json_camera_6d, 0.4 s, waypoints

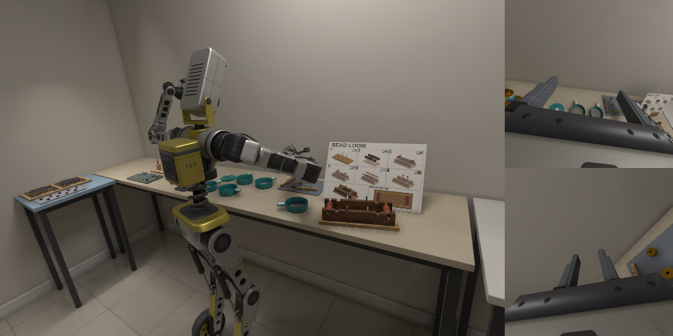R 249 -86 1473, 33 -16 93, 56 83 -5, 35. L -277 -380 1491, 76 16 63, 64 -1 -77, 110. Base. Camera 592, -11 -95 -31
{"right": {"position": [0.249, -0.086, 1.473], "rotation": [0.760, -0.536, -0.367, 0.558, 0.828, -0.054], "gripper": 0.035}, "left": {"position": [-0.277, -0.380, 1.491], "rotation": [0.114, -0.987, 0.114, 0.640, -0.015, -0.769], "gripper": 0.110}, "base": [0.000, 0.000, 0.000]}

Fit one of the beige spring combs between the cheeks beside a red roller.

{"right": {"position": [0.192, -0.064, 1.527], "rotation": [0.667, -0.739, -0.096, 0.680, 0.656, -0.328], "gripper": 0.035}, "left": {"position": [-0.277, -0.380, 1.491], "rotation": [0.114, -0.987, 0.114, 0.639, -0.015, -0.769], "gripper": 0.110}, "base": [0.000, 0.000, 0.000]}
